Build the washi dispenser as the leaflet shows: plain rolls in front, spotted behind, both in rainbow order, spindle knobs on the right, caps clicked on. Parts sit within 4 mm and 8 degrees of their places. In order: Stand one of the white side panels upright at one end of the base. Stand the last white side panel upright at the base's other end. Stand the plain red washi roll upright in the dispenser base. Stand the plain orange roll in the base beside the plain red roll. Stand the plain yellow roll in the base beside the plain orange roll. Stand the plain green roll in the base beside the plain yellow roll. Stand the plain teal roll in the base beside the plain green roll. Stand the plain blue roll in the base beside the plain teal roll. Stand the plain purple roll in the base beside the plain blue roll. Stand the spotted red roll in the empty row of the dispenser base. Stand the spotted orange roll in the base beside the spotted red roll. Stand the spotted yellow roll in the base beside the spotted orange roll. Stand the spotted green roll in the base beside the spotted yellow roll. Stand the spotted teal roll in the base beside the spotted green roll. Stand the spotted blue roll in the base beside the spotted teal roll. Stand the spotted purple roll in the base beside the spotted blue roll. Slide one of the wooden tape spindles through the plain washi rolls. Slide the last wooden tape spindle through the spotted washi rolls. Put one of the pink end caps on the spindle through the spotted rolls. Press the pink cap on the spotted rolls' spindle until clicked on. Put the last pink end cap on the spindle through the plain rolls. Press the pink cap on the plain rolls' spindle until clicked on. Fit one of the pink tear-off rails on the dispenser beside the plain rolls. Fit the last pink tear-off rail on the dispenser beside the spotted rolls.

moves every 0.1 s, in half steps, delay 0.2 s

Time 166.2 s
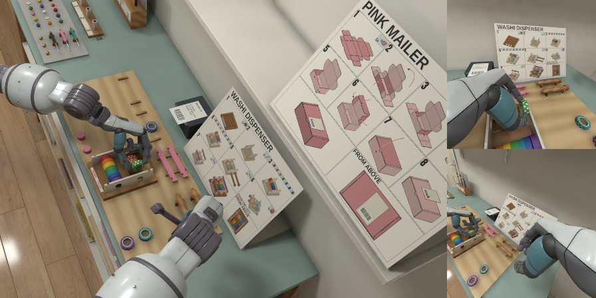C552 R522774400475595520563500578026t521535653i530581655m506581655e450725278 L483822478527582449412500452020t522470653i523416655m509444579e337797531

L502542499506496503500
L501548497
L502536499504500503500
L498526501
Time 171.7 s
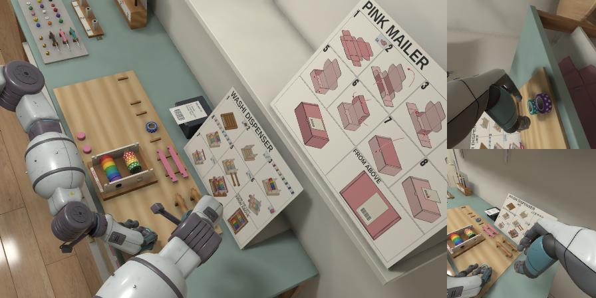C552 R522774400475595520563500578026t521535653i530581655m506581655e450725278 L494834423540565565415500553029t521476653i522408655m509445592e395777500

L501520502
L500508500500500500500
hold
hold
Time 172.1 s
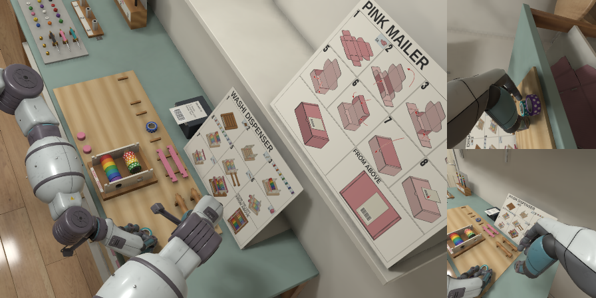C552 R523774400475595520563500578026t521535653i530581655m506581655e450725278 L494840423541564564415501553029t521476653i522408655m509445592e394779499

Lt501500500
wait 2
Lt501497500i501504500
Lt501495500i501505500
Li501505500
Lt500496500i500505500
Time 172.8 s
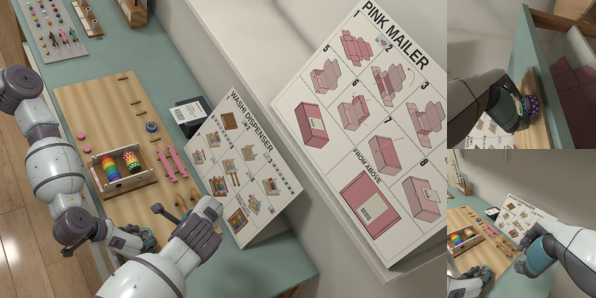C552 R522774400475595520563500578026t521535653i530581655m506581655e450725278 L494841422541565564415501553027t521475653i522410655m509445592e394779499

Lt500496500i500505500
Lt500496500i500506500
Lt501498499i501504499
Lt501493499i501509498m500500497
Lt501490498i502511497m500501496
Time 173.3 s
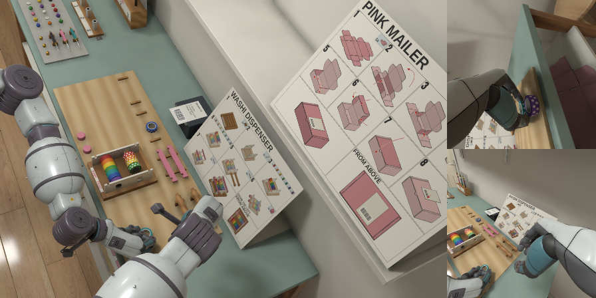C552 R522774400475595520563500578026t521535653i530581655m506581655e450725278 L494841422541565564415501553021t521471653i522414655m509445592e394779499

Lt501494499i501506499
L500498500t501493499i501507499m500500496
L500490500t501494499i501506499m500500496
L502472503495496503500t501495499i501506499m500500496
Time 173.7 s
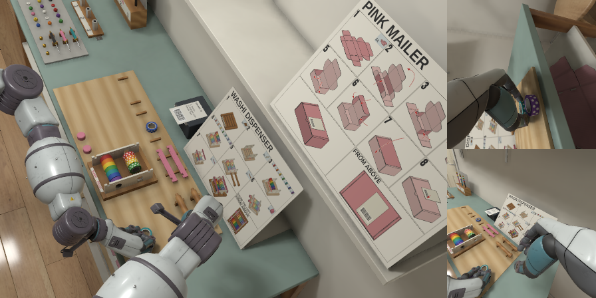C552 R522774400475595520563500578026t521535653i530581655m506581655e450725278 L494841422541565564415501553019t521470653i523415655m509446588e394779499

L502450508486490508500m500500496
L502430520476480514500t500495499m500500496e502478520
L501424534464470518500e497478527
L499426551454464521500t500493499i500507499m500499497e483486539
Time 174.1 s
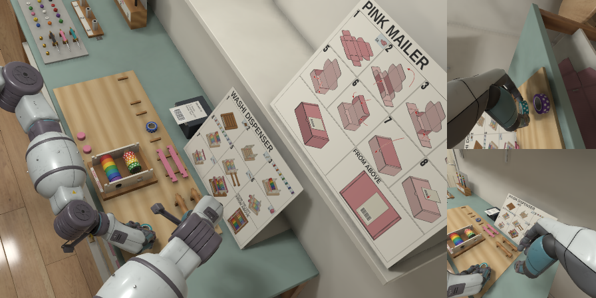C552 R523774400475595520563500578026t521535653i530581655m506581655e450725278 L494834423536570562413501549020t522471653i523415655m509446583e394778501

L494436572449462519500t501491498i501508498e466498551
L489446588447460516500t501490498i501510498e449506560
L485460600445460512500t501489498i502511497m500499499e434514566
L484470607445460508500t501488497i502512497e421520569
